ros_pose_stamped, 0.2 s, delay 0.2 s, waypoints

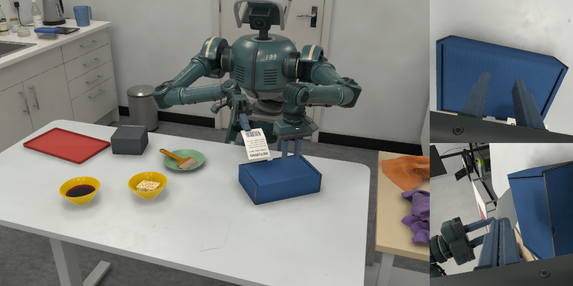R 494 86 175, 75 55 -37, -30 -22 -93, 0. L 585 262 152, 0 -1 -100, 63 -78 1, 30. Base. Camera 1757 496 811, -82 -34 -46, -38 93 -2
right_pose: {position: {x: 0.4940, y: 0.0864, z: 0.1755}, orientation: {x: -0.738, y: 0.374, z: -0.253, w: 0.501}}
right_gripper: {position: 0.0003}
left_pose: {position: {x: 0.5852, y: 0.2617, z: 0.1521}, orientation: {x: 0.943, y: 0.332, z: -0.002, w: 0.006}}
left_gripper: {position: 0.0299}
base: {forward: 0.0000, left: 0.0000, turn_left: 0.000}

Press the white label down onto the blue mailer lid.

right_pose: {position: {x: 0.5115, y: 0.1791, z: 0.1728}, orientation: {x: -0.750, y: 0.351, z: -0.236, w: 0.508}}
right_gripper: {position: 0.0000}
left_pose: {position: {x: 0.5848, y: 0.2617, z: 0.1519}, orientation: {x: 0.943, y: 0.332, z: -0.002, w: 0.006}}
base: {forward: 0.0001, left: -0.0002, turn_left: 0.000}
